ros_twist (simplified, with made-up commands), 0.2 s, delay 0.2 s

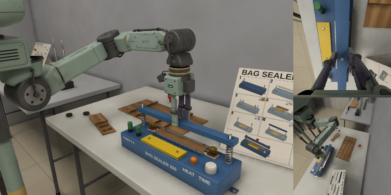R 556 -359 141, 0 0 -100, 100 0 0, 30. Base. Camera 17 -796 462, 64 69 -33, 73 -69 -4

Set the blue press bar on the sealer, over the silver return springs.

twist: {linear: {x: 0.001, y: 0.000, z: -0.009}, angular: {x: 0.01, y: 0.00, z: 0.00}}
gripper: {position: 0.045}
cmd_vel: {linear: {x: 0.000, y: 0.000}, angular: {z: 0.00}}
